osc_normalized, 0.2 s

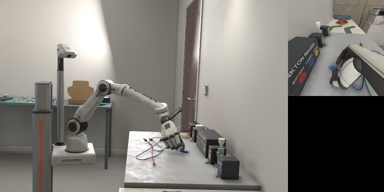R 666 -511 17, 49 -21 -85, -41 -91 -1, 13, tips 24 42 155, 25 92 156, 9 61 105, -14 57 93, -30 56 84. Base. Camera 14 -2087 507, 24 96 -11, 97 -24 3

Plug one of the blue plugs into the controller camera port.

[0.017, -0.010, -0.021, -0.005, 0.006, -0.081, 0.80, 0.000, 0.000, 0.000, 0.000, 0.000, 0.000, 0.000, 0.000, 0.000, 0.000, 0.000, 0.000, 0.000, 0.000, 0.000, 0.000, 0.000, 0.000]
